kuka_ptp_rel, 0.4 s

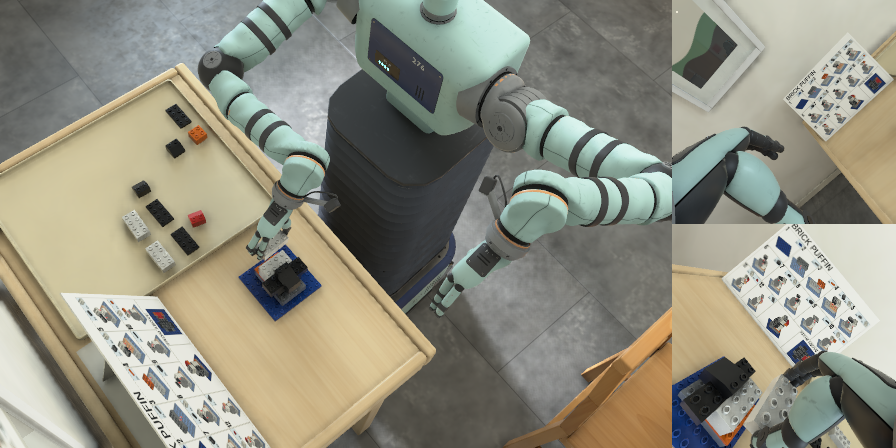R joints 71 22 -67 101 72 -116 123, 465 39 985, 0 -1 -100, 100 1 0, 59, tips 13 5 105, 18 78 107, 3 76 105. L joints 21 111 14 108 132 -93 56, 399 395 1288, 0 0 -100, -100 0 0, 81, tips 13 10 103, 18 -89 104, 3 -90 105. Torso joints 309. Base. Camera 876 514 2324, -36 -28 -89, -72 69 7

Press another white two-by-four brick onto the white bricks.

R: PTP_REL {A1 0.22, A2 -4.44, A3 -1.37, A4 -5.95, A5 -1.84, A6 -0.19, A7 3.08}
R: GRIP(44.7)
L: PTP_REL {A1 -0.05, A2 0.26, A3 -0.01, A4 0.12, A5 0.07, A6 0.21, A7 0.04}
